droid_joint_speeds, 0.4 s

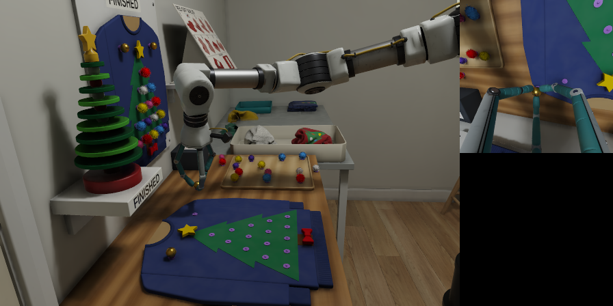R joints 75 13 -65 51 -133 97 153, 719 -118 897, 13 -26 -96, 54 82 -15, 16, tips 0 -14 199, 12 7 198, -14 8 199. Torso joints 386. Base. Camera 466 717 1281, 17 -93 -32, -98 -16 -6

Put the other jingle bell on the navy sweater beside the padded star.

[-0.01, -0.21, -0.03, -0.17, -0.05, -0.08, 0.04, 0.99, 0.000, 0.000, 0.000, 0.000, 0.000, 0.000, 0.000, 0.000, 0.000, 0.000, 0.000, 0.000, 0.000]
